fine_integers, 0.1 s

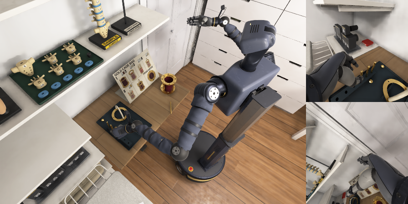R 601 -123 1373, 1 100 -4, 100 -1 -9, 96, tips 15 -12 123, 21 106 124, 4 106 125, -13 107 122, -28 104 102. L 343 690 969, 62 4 -79, 3 -100 -3, 19, tips 15 -23 125, 15 -71 125, 6 -44 74, -9 -40 66, -21 -39 59. Base. Camera -243 752 2058, 48 -30 -82, -53 -85 0
60081,-12264,137263,-12852,-11687,-11348,9600,1494,-1206,12305,2111,10565,12424,395,10633,12532,-1254,10669,12162,-2814,10437,10222,34301,69004,96909,-29383,-280,-10138,1912,1472,-2317,12488,1533,-7081,12546,600,-4377,7416,-949,-3987,6626,-2110,-3908,5937,0,0,0

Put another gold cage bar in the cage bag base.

60068,-12320,137254,-12845,-11681,-11349,9600,1492,-1200,12307,2112,10562,12425,393,10631,12533,-1256,10666,12164,-2815,10434,10224,34197,69468,96802,-29297,-380,-10088,1951,1486,-2322,12489,1447,-7143,12533,580,-4395,7371,-955,-3986,6638,-2089,-3904,5932,-16,6,1
